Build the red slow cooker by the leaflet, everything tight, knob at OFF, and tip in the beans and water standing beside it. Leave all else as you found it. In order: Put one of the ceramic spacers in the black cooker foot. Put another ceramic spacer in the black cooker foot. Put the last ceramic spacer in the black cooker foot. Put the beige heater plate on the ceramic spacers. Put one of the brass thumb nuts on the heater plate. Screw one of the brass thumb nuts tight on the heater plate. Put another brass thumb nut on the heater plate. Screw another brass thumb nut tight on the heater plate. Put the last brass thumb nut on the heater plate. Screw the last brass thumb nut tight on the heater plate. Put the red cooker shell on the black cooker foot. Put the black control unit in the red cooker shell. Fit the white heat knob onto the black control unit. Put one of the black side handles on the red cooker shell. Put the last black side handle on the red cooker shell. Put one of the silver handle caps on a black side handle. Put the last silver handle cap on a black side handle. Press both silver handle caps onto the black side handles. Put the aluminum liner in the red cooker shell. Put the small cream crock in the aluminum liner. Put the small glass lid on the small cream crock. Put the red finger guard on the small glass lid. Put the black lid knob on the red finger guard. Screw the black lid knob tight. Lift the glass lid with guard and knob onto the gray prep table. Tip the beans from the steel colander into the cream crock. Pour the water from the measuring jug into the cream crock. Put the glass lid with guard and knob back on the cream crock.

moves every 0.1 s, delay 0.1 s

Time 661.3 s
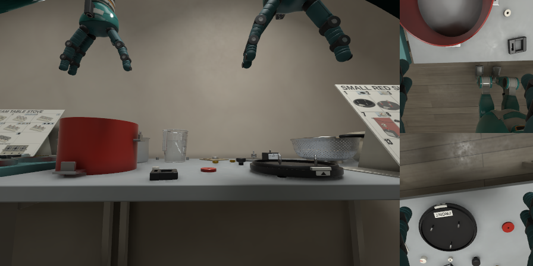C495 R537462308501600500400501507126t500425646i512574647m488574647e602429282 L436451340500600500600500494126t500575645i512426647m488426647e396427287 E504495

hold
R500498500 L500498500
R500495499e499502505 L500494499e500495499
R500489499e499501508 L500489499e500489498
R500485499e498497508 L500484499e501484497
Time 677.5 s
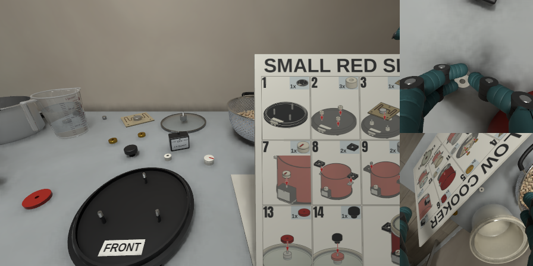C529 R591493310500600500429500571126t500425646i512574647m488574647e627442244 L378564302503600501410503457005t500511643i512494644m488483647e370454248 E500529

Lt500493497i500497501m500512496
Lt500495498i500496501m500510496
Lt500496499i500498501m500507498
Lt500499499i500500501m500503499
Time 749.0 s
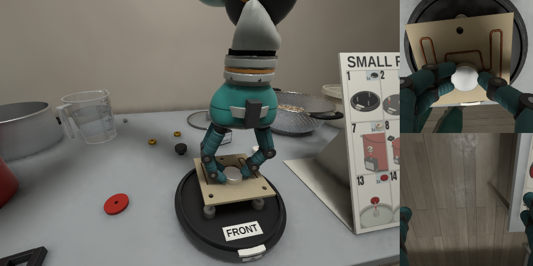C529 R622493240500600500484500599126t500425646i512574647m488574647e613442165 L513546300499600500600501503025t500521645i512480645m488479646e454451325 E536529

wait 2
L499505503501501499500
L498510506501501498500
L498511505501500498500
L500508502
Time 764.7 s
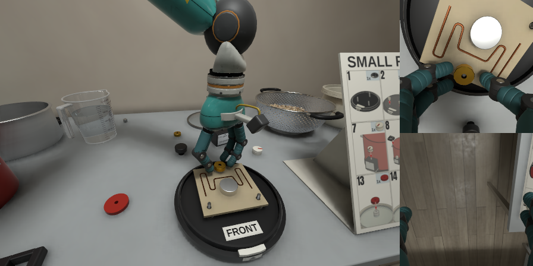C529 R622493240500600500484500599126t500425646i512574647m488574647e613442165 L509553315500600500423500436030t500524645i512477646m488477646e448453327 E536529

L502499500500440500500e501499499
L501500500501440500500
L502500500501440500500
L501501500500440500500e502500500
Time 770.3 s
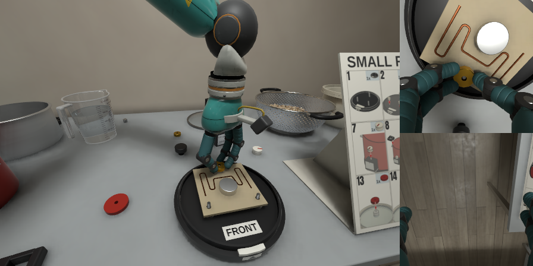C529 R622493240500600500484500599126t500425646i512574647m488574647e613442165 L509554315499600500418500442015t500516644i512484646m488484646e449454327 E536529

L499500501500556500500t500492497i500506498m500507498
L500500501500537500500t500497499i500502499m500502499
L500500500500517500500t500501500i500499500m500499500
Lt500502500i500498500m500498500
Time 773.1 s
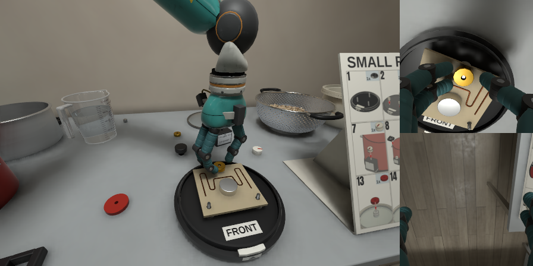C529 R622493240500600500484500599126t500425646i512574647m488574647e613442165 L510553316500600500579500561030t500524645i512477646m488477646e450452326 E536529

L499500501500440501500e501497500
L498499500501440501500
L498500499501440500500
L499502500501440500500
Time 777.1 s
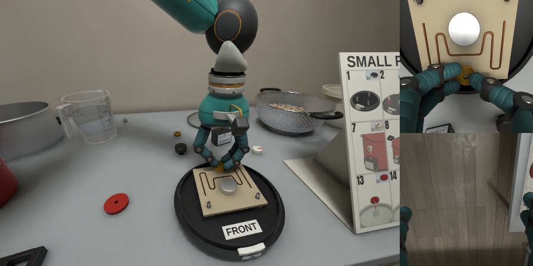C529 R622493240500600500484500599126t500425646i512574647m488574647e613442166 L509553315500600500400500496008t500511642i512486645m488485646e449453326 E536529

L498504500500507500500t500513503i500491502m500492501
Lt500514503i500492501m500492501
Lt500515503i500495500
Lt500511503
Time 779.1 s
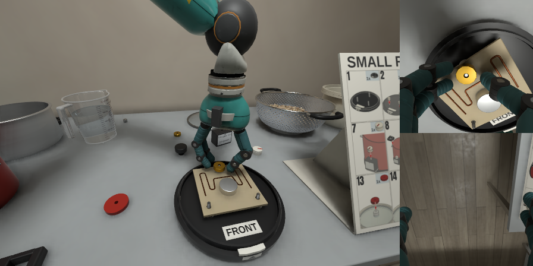C529 R622493240500600500484500599126t500425646i512574647m488574647e613442166 L509553315500600500594500465031t500525646i512477647m488477647e449453326 E536529

L499500501500440501500
L499500501501439501500e500498500
L499500501501440500500
L499500501501440500500
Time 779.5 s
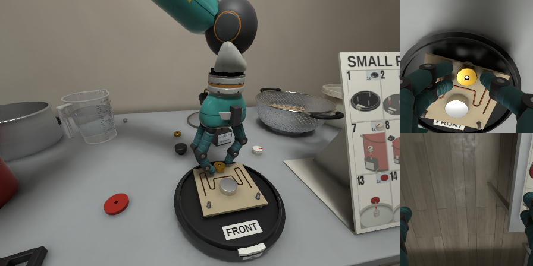C529 R622493240500600500484500599126t500425646i512574647m488574647e613442165 L509553316499600500586500551031t500525646i512477647m488477647e449452326 E536529

L498500501500440500500e500498499
L498500500500440500500
L499500500500440501500
L498503499500440501500
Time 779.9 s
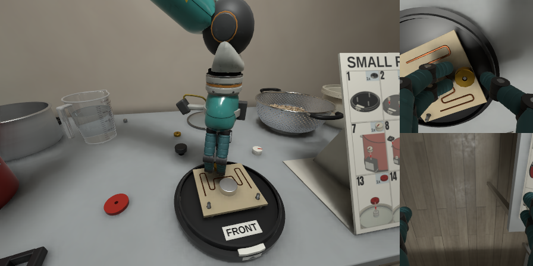C529 R622493240500600500484500599126t500425646i512574647m488574647e613442166 L508553316500600500504500600031t500525646i512477647m488477647e448452326 E536529

L499503499501440500500t500497500i500503500m500503500e502499500
L499502499501440500500t500494500i500505500m500505500
L499501498500442500500i500505500m500505500
L499500499500459500500t500497500i500502500m500501500
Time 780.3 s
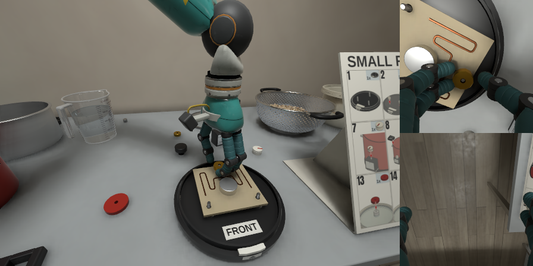C529 R622493240500600500484500599126t500425646i512574647m488574647e613442166 L508554315500600500426500568024t500520646i512481647m488478647e448452326 E536529

L499500501500483500500t500495498i500503499m500505498
Lt500488495i500509497m500512496
Lt500481491i500515494m500519493
L500501500500501501500t500482491i500515494m500520493
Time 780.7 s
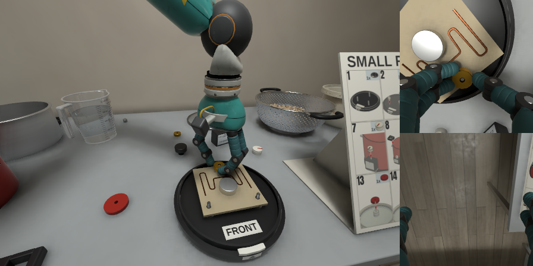C529 R622493240500600500484500599126t500425646i512574647m488574647e613442165 L508554315500600500417500556015t500514644i512485645m488479647e448452326 E536529

L501500502500520500500t500482492i500514495m500521492e503498499
L503500503500543500500t500484493
L503500503500556500500t500485493i500512496m500519493
L503500503499560499500t500487494i500511496m500518493
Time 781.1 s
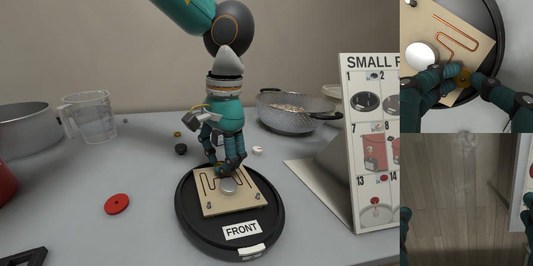C529 R622493240500600500484500599126t500425646i512574647m488574647e613442166 L509554316499600500445499584010t500511642i512486645m488481646e449452326 E536529

L502502503499561499500t500492497m500513496e501502501
L502502502499561499500t500495499i500507498m500510497
L503502501500560500500t500498500i500504499m500508498
L503503501500560500500t500501501i500502499m500506498e503502499
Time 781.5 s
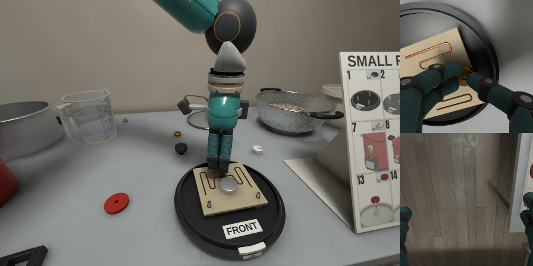C529 R622493240500600500484500599126t500425646i512574647m488574647e613442166 L509553316500600500530500595006t500509642i512487645m488484646e449452327 E536529

L503503501499560499500t500503502i500501500m500504499
L502503500499560499500t500504502i500499500m500503499
L502503499500560499500t500505502m500502499e502502501
L502503499500561500500t500506503i500498501m500501500
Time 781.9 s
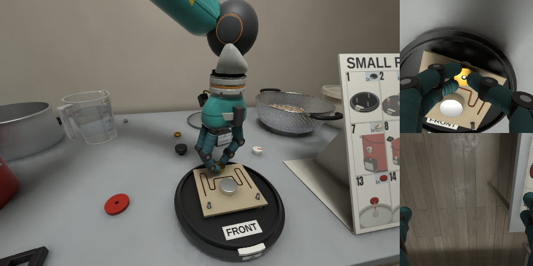C529 R622493240500600500484500599126t500425646i512574647m488574647e613442166 L510554316500600500593500538007t500509642i512486645m488483646e449453326 E536529

L501503499499560500500t500507503
L501503499499560500500e501502500
L501503498499561499500t500507503m500501500
L501503498500560499500i500499500
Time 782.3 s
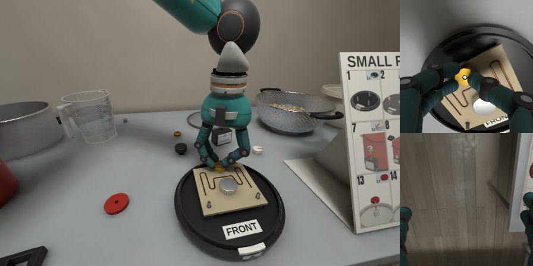C529 R622493240500600500484500599126t500425646i512574647m488574647e613442166 L510553316499600500588501453009t500510642i512485646m488483646e450453327 E536529

L500503498500561500500t500507503e501501500
L499503498499561500500i500499500
L499503498499560500500e501500500
L498503498499561500500
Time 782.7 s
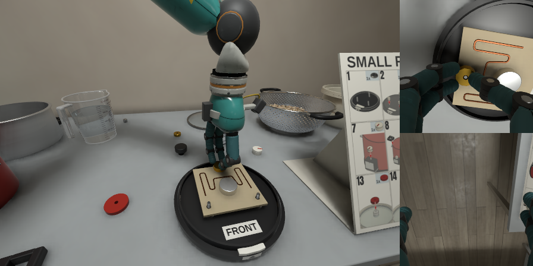C529 R622493240500600500484500599126t500425646i512574647m488574647e613442166 L510553315500600500519500402010t500511643i512484646m488484646e449453326 E536529

L498503498499560500500m500499500
L497503498499560500500e499501500
L497503499500560500500t500505502m500501500
L497503500500560500500m500501500
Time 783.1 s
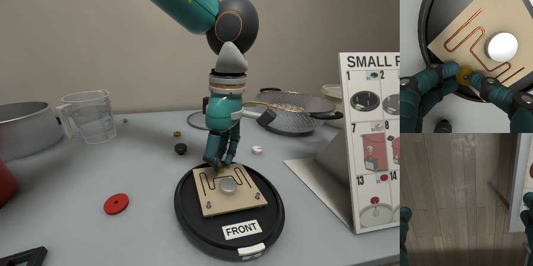C529 R622493240500600500484500599126t500425646i512574647m488574647e613442165 L509553315500600500429500430011t500512643i512484646m488483646e449453326 E536529

L497504501499561500500i500501500e499501501
L497504501499559500500e499500500
L498503501500542500500t500506502i500499500m500499500e499501500
L498503501500521500500t500510503i500495500m500496500
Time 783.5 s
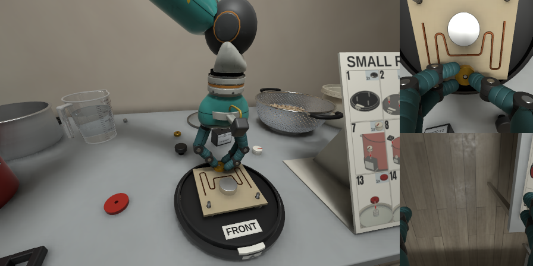C529 R622493240500600500484500599126t500425646i512574647m488574647e612442165 L509553315500600500400500500011t500512643i512484646m488484646e448453326 E536529

Lt500512502i500493500m500493500
Lt500510502i500493500
Lm500495500
Li500498500m500498500
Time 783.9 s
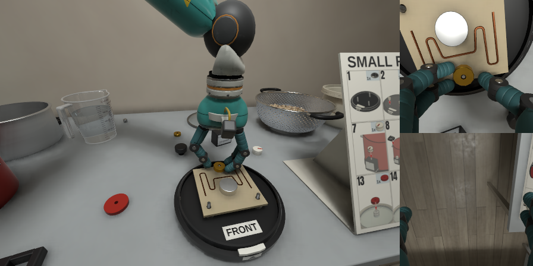C529 R622493240500600500484500599126t500425646i512574647m488574647e613442165 L509554315499600500400499506029t500523645i512478646m488478646e448454326 E536529

L500500500500499500500
L500499499500481500500
L501498498500458500500
L501498498500444500500e502497500
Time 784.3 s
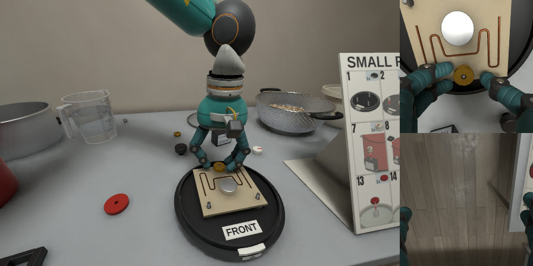C529 R622493240500600500484500599126t500425646i512574647m488574647e613442165 L509554315500600500401500487031t500525646i512476646m488476646e448454326 E536529

L501499499500441500500
L502500499500441501500
L502500500501441501500
L502501500501440500500e503499499
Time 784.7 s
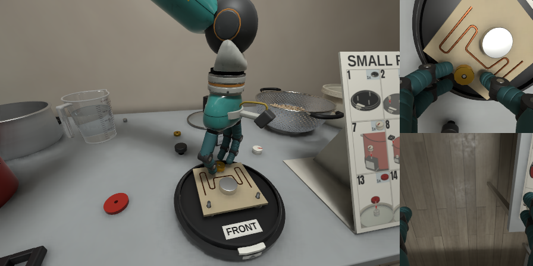C529 R622492240500600500484500599126t500425646i512574647m488574647e613442165 L509553315499600500455500411031t500525646i512476646m488476646e449453327 E536529

L501500500501441500500
L502500500500441500500
L501501500500441500500e502500500
L501500501500441500500
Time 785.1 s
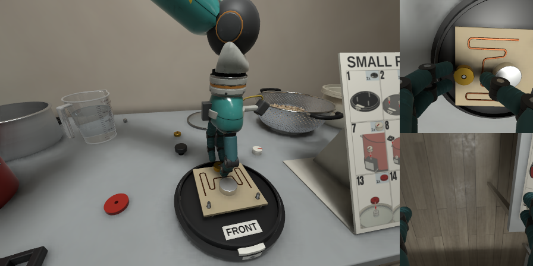C529 R622493240500600500484500599126t500425646i512574647m488574647e613442166 L510553315500600500529500404031t500525646i512476646m488476646e449453326 E536529

L501500501500441501500
L500501502500441501500e502499499
L500500502501441500500
L500500502501441500500
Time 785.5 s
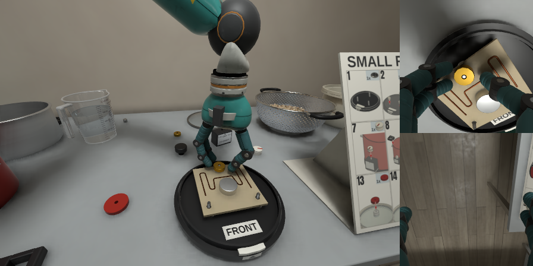C529 R622493240500600500484500599126t500425646i512574647m488574647e612442165 L510553316500600500596500471031t500525646i512476646m488476646e450453326 E536529

L499501501500440501500
L500500502500440501500e501498500
L499500501501441500500
L499501500501441500500
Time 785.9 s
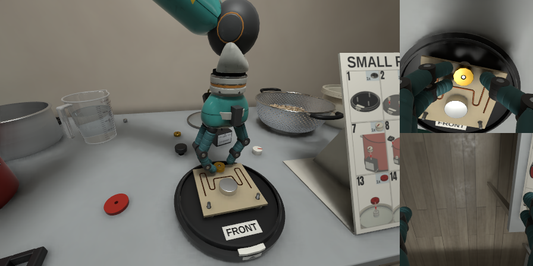C529 R622493240500600500484500599126t500425646i512574647m488574647e613442165 L510553316500600500584500555031t500525646i512476646m488476646e450452326 E536529

L498503501500441500500t500497500i500502500m500502500e501500500
L498503501500440501500t500494500i500505500m500504500
L499501500500443501500m500504500
L500500500500461500500t500495500i500505500m500504500
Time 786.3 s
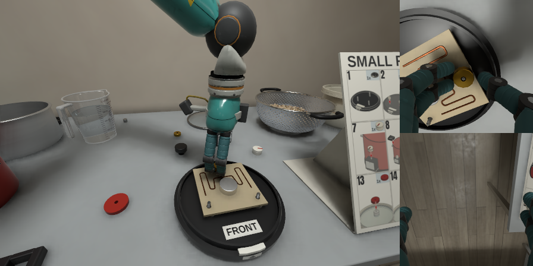C529 R622493240500600500484500599126t500425646i512574647m488574647e613442165 L509554316499600500513500599023t500520646i512480646m488479646e450452326 E536529

L499500500500484500500i500504500m500505500
Lt500495498i500503499m500503499
Lt500489495i500507497m500508497
L500500501500501500500t500498500i500501500m500502500
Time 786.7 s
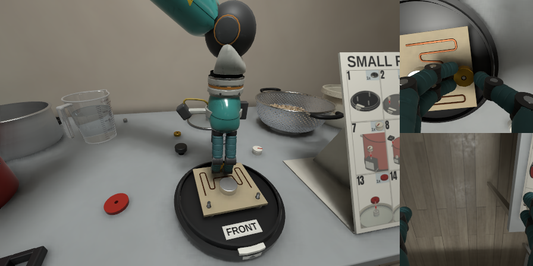C529 R622493240500600500484500599126t500425646i512574647m488574647e613442165 L509554316500600500498500600018t500517645i512483646m488481647e449452326 E536529

L501500500500519500500t500492497i500507498m500508498
L501500500500543500500t500485494i500513496m500514495e502499500
L501500500500556499500t500484493i500514495m500515495
L501500500500559499500m500514495
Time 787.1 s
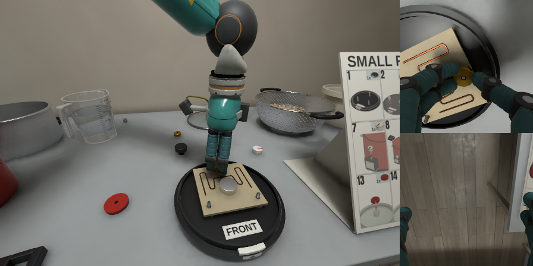C529 R622493240500600500484500599126t500425646i512574647m488574647e613442166 L510554316499600500538500592014t500514645i512484646m488482646e450452326 E536529

L501501500500560500500t500484493i500513495m500514495e501501500
L501501500499560500500
L501501499499560500500t500485493
L501501499500559500500t500486494i500512496m500513495e501500500
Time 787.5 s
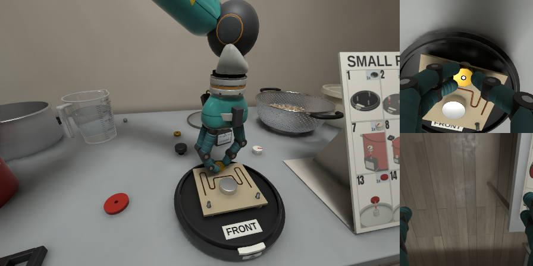C529 R622493240500600500484500599126t500425646i512574647m488574647e613442166 L510554316500600500595500530013t500514644i512485646m488483646e450453326 E536529

L500501499500560500500
L500501499499560500500t500487495i500511496m500512496
L499502499499559499500t500488495i500510496e500500500
L499502499499560499500m500511496
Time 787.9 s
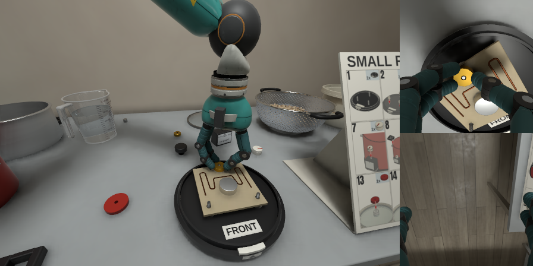C529 R622493240500600500484500599126t500425646i512574647m488574647e613442166 L510554315499600500584500446014t500514645i512485646m488483646e450453327 E536529

L499503499500560500500t500489495i500509496
L499503499500559500500i500509497
L499503500500559500500t500488495e500501500
L498503500499559499500t500485494i500511496m500513496
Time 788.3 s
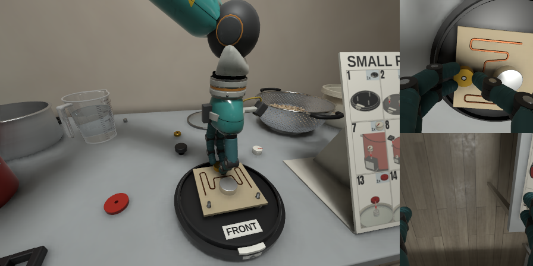C529 R622493240500600500484500599126t500425646i512574647m488574647e613442166 L510554315499600500513500401014t500515645i512485646m488483646e450454327 E536529

L498503500499558500500t500483493i500512496m500513495e499500500
L498503500499558500500
L498503501500559500500
L498503501500559499500t500484493e500500500
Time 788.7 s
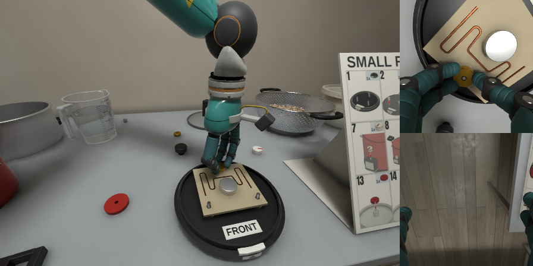C529 R622493240500600500484500599126t500425646i512574647m488574647e613442166 L509554315500600500434500425014t500515645i512485646m488483646e449454327 E536529

L499503501499558500500
L499502502499557500500
L499503501500539500500
L499503501500516500500
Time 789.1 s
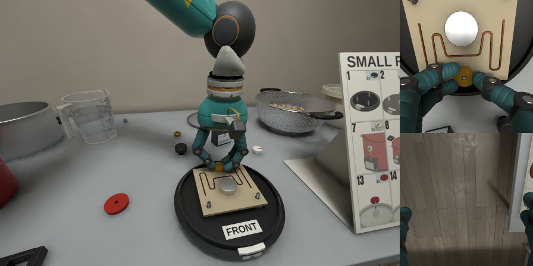C529 R622493240500600500484500599126t500425646i512574647m488574647e613442166 L509554315500600500400500498014t500515645i512484646m488483646e448454327 E536529

hold
L500503500
Lt500487495i500511496m500510497
L500501500t500495498i500504499m500504499
L500499500t500501500i500499500m500499500
Lt500502500i500498500m500498500
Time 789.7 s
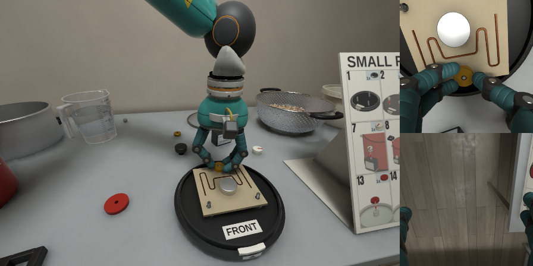C529 R622493240500600500484500599126t500425646i512574647m488574647e613442166 L509554315499600500400499504015t500515645i512484646m488483646e448454327 E536529

Lt500503500i500497500m500497500
Lt500504500i500497500m500496500
Lt500507500i500495500m500495500
hold
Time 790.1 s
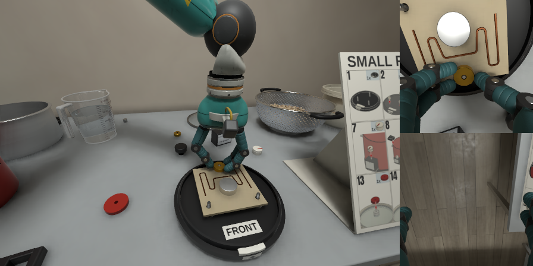C529 R622493240500600500484500599126t500425646i512574647m488574647e613442165 L509554315499600500400499504021t500519645i512481646m488480646e448454327 E536529

Lm500498500
L500499500
L500492500
L499482500t500503500i500497500m500498500e496487498
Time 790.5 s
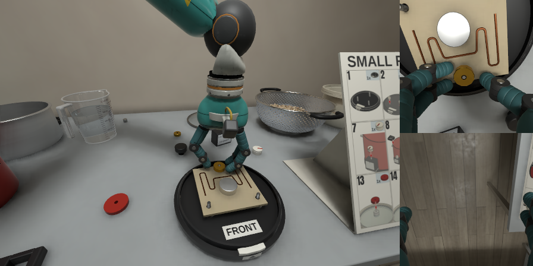C529 R622493240500600500484500599126t500425646i512574647m488574647e613442165 L509554315499600500400499504031t500524645i512477646m488476646e448454327 E536529

L498476504500496500500e492483497
L495475509500489500500
L491483516500475500500
L489493521500459501500
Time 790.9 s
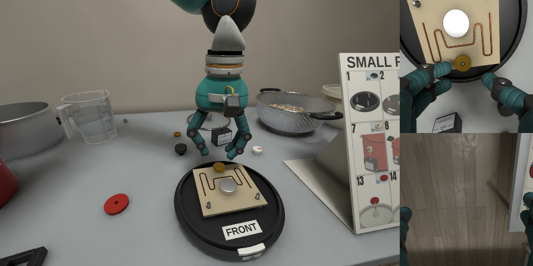C529 R622493240500600500484500599126t500425646i512574647m488574647e612442165 L508545317500600500400500497035t500527645i512474647m488475646e444448326 E536529

L487500526500450501500e488498500
L485503529501449501500e488498500
L485504530501448501500e489500500
L485504529501448501500e490502500
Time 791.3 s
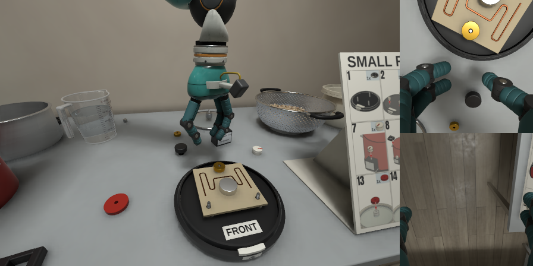C529 R622493240500600500484500599126t500425646i512574647m488574647e613442166 L502543328499600500424499435036t500527645i512474647m488474646e439446326 E536529

L484504529501448501500e491502500
L484505530501449501500e492502500
L485505530501449500500e494502500
L485504530501448500500
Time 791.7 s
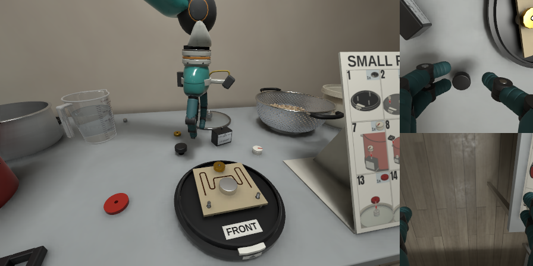C529 R622493240500600500484500599126t500425646i512574647m488574647e613442166 L495545340498600500490499401036t500527645i512474647m488474646e435447326 E536529

L485505529501449501500
L484505529501448501500
L485505529502448501500
L485504530502448501500e503502501
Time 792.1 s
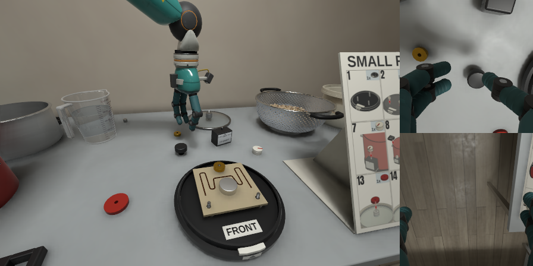C529 R622493240500600500484500599126t500425646i512574647m488574647e613442165 L488547353498600499562501422036t500527645i512474647m488474646e433449326 E536529

L485504529502448501500e505503501
L485504529502450501500e505505501
L489508522501462501500
L493513513501476501500
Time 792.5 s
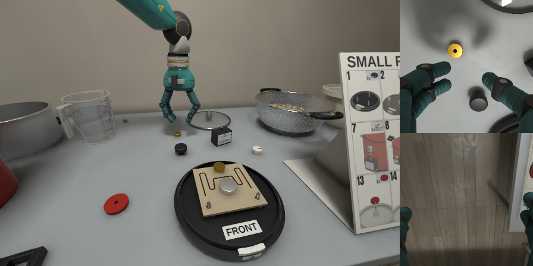C529 R622493240500600500484500599126t500425646i512574647m488574647e612442165 L482549366497600500599503486036t500527645i512474647m488474646e434451326 E536529

L497510506501489500500
hold
hold
hold
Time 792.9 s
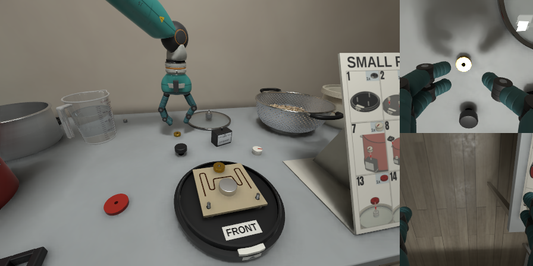C529 R622493240500600500484500599126t500425646i512574647m488574647e613442165 L480553369497600500600503509036t500527645i512474647m488474646e435454327 E536529

L499508500500500500500
L499515501
L499520500
L499520500
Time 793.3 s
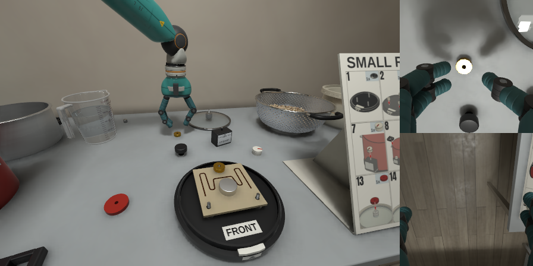C529 R622493240500600500484500599126t500425646i512574647m488574647e613442166 L479556369497600500600503509036t500527645i512474647m488474646e436456327 E536529

L499518500
L500514500
L500510500
L500505501
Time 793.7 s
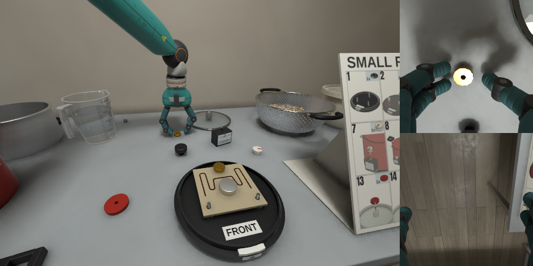C529 R622493240500600500484500599126t500425646i512574647m488574647e613442165 L479564369497600500600503509036t500527645i512474647m488474646e438461328 E536529

Lt500500501
hold
Lt500501501
hold
Lt500502501
L499502499
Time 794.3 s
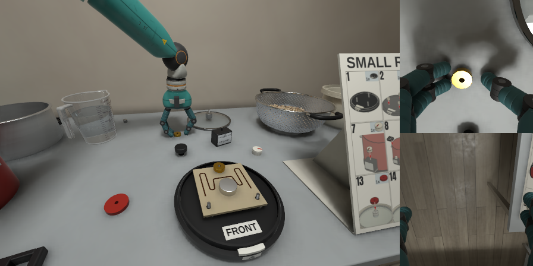C529 R622493240500600500484500599126t500425646i512574647m488574647e613442166 L479564369497600500600503509035t500526645i512474647m488474646e438461328 E536529

Lt500497501i500504500m500504500
L498502499t500496500i500505500
L498502499t500495500i500505500m500504500
Lt500495500i500505500m500504500
L498502499t500495500i500505500m500504500
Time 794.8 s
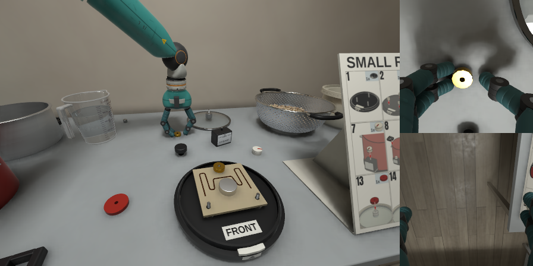C529 R622493240500600500484500599126t500425646i512574647m488574647e613442166 L479564369498600500600502509027t500523645i512479647m488478646e438461328 E536529

Lt500495500i500504500m500505500
Lt500498500i500501500m500501500
Lt500495498i500504499m500503499
Lt500491497i500506498m500506498
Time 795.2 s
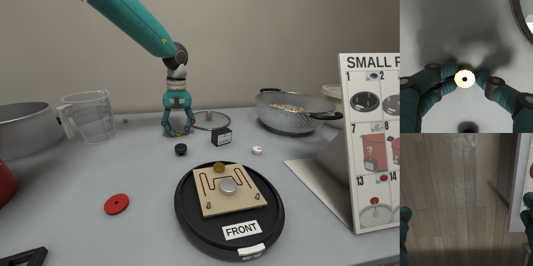C529 R622493240500600500484500599126t500425646i512574647m488574647e613442166 L479564369497600500600503509021t500519646i512482647m488481647e438461328 E536529

Lt500489496i500508497m500508497
Lt500491497
Lt500491497m500508498
hold
